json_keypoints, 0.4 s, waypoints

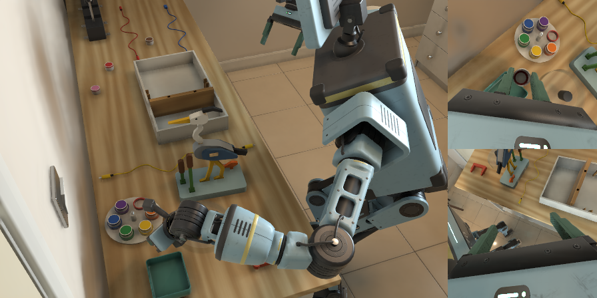R 329 -154 297, 26 58 -77, 90 -43 -2, 110. L 556 526 116, 53 -26 -81, -45 -89 -1, 35. Base. Camera 255 1137 1079, 14 -70 -70, -98 -19 0
{"right": {"points": [297.1, -223.8, 389.9, 270.1, -125.9, 298.7, 387.2, -182.4, 296.1]}, "left": {"points": [492.0, 557.1, 213.0, 543.4, 501.3, 116.2, 568.0, 550.0, 116.5]}, "base": [0.0, 0.0, 0.000]}

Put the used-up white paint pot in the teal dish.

{"right": {"points": [297.2, -223.8, 389.9, 270.2, -126.0, 298.6, 387.3, -182.5, 296.1]}, "left": {"points": [454.6, 597.1, 191.0, 513.4, 549.8, 94.2, 530.4, 598.5, 94.5]}}
